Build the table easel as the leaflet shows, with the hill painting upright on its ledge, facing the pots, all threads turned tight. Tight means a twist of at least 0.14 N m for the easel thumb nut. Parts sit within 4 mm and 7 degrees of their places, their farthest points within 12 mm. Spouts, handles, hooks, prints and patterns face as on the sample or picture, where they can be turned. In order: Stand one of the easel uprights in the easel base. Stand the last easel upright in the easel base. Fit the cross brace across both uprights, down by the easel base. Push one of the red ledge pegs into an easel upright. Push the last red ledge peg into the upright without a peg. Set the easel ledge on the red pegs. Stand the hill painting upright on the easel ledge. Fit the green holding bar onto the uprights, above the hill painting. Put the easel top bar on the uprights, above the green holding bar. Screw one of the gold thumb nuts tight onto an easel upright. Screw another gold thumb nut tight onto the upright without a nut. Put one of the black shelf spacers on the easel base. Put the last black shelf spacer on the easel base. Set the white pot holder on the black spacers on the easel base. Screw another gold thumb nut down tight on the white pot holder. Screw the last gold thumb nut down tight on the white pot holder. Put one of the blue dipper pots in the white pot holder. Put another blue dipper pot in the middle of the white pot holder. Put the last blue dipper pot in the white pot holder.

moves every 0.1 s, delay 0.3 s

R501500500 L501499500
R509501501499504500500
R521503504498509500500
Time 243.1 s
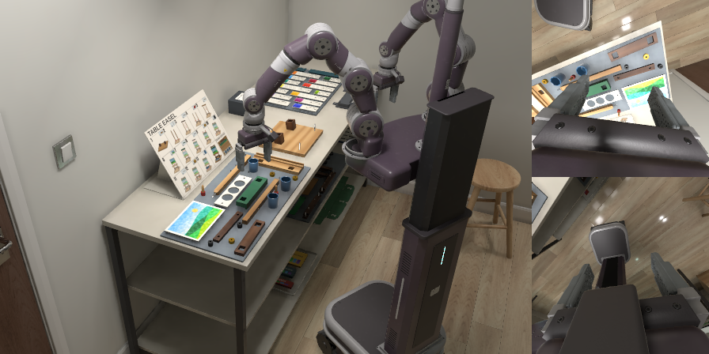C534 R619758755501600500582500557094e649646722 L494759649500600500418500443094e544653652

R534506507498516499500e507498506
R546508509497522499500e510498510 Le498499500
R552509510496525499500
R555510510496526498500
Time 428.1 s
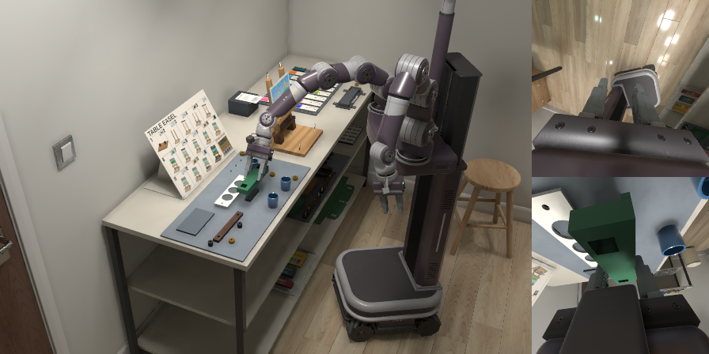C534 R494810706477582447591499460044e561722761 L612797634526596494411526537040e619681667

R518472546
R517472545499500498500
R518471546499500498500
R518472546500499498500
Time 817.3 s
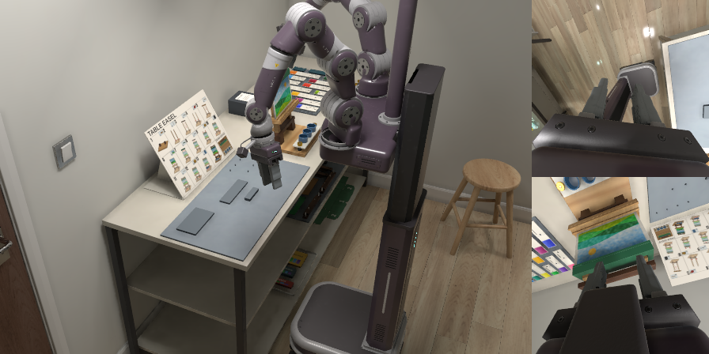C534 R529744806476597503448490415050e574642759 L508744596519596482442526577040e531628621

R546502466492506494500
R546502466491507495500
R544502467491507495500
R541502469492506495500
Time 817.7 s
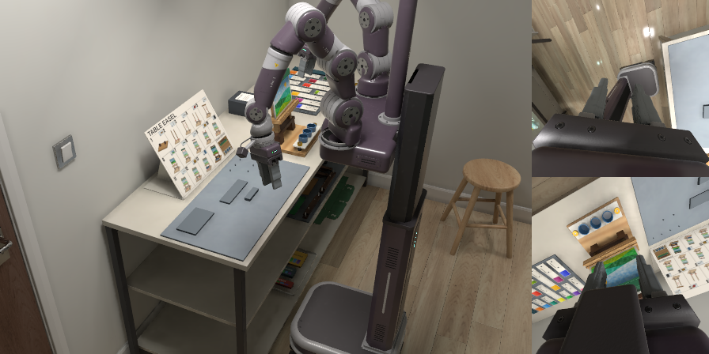C534 R548745791484598494439485422050e582637752 L508744596519596482442526577040e531628621

R532502476494504495500
R522501483495503496500
R512501491
hold
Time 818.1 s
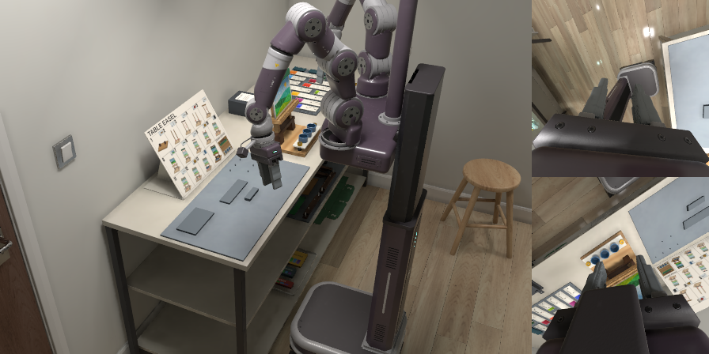C534 R566745778489598484431481430050e589634747 L509744596519596482442526577040e531628621

hold
hold
B499500500
R501499499 B491500500
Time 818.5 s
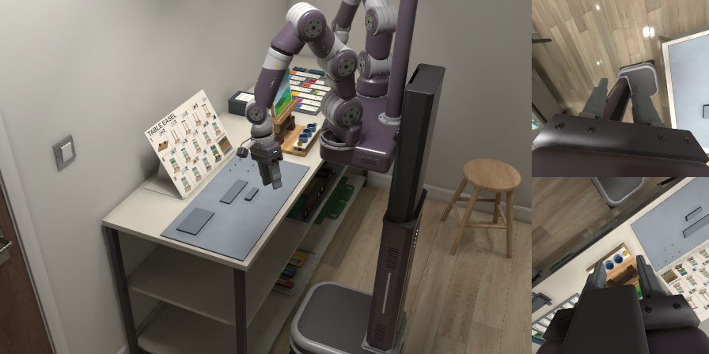C534 R570746775491598481429480432050e590633747 L508744596519596482442526577040e531628621

B476500500
B461500500
B451500499
B449500499
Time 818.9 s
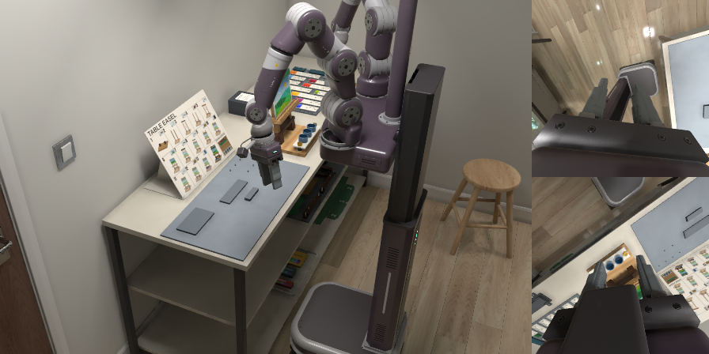C534 R571746774492598481429481432050e594633745 L509744596520596481442527577040e535628619

B453500499
B465500500
B481500500
hold
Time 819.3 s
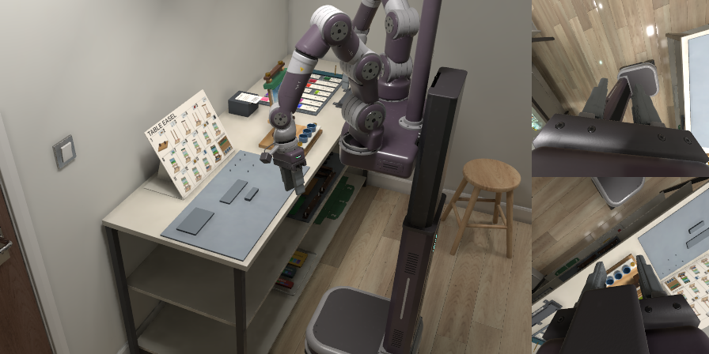C534 R593745765490598482429480432050e613633737 L531743586519597482442526577040e554628611

hold
hold
hold
hold
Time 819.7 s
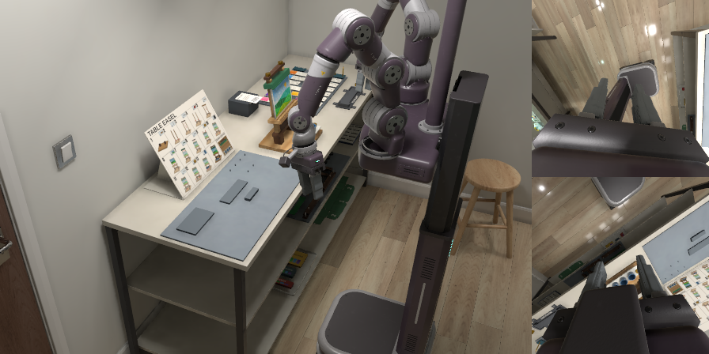C534 R598746763491598481429480432050e617633735 L536744584519596482442526577040e557629609

hold
hold
hold
hold
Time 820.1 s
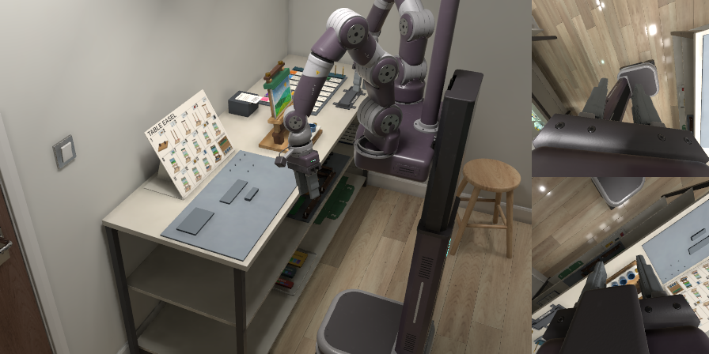C534 R598746763491598481429480432050e617633735 L536744584519596482442526577040e558628609

hold
hold
hold
hold
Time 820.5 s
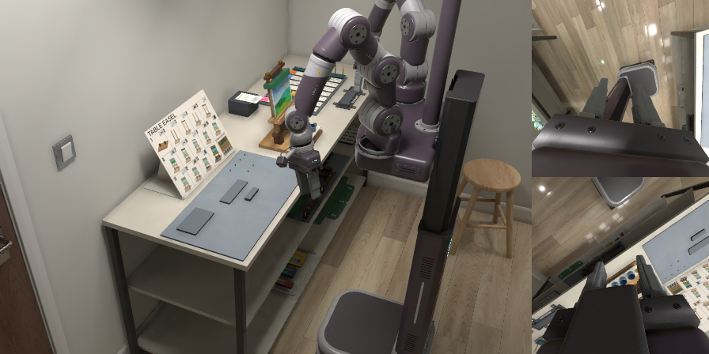C534 R598746763491598481429481432050e617633735 L536744584519596482442526577040e558628609

hold
hold
hold
hold
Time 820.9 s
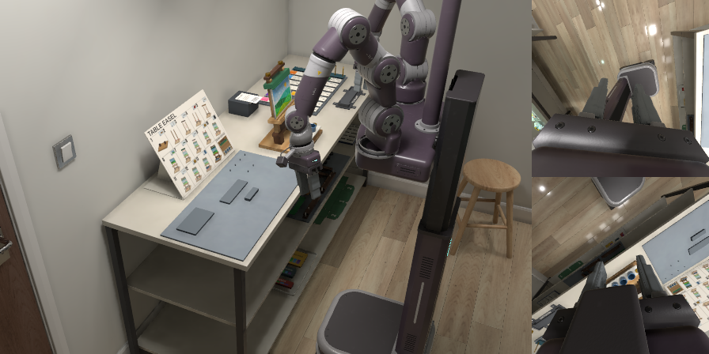C534 R598746763491598481429481432050e617633735 L536744584519596482442526577040e558628609

hold
hold
hold
hold
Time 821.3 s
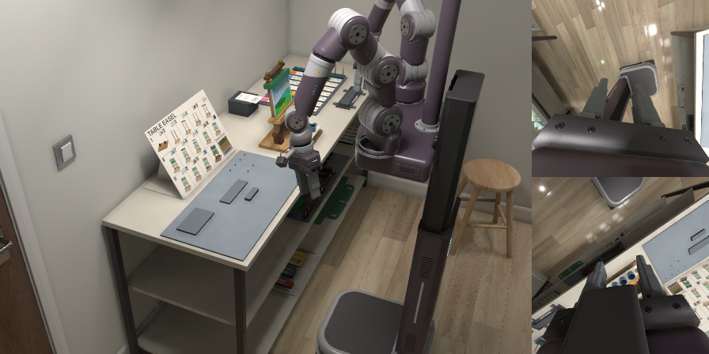C534 R598746763491598481429481432050e617633735 L536744584519596482442526577040e558628609

hold
hold
hold
hold
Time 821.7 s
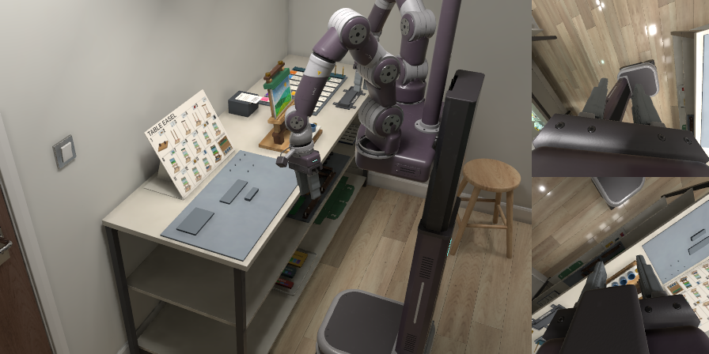C534 R598746763491598481429481432050e617633735 L536744584519596482442526577040e558628609

done
